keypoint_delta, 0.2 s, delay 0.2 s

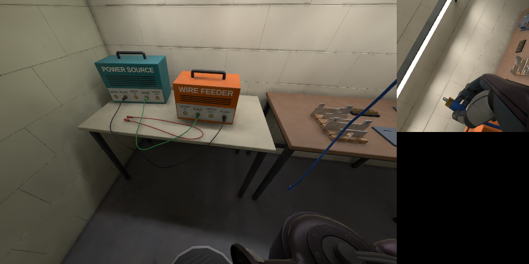R 410 -83 264, -62 -17 77, 73 24 64, 10, tips 12 27 105, 20 50 106, 4 50 105, -8 36 47, -18 35 43. Base. Head -24 43. Camera 1393, 0 68 73, 100 0 0

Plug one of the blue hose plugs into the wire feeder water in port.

R500462500507502507492498494t504523491i498487495m500490496r500500500l500500500 B500500500 E500501
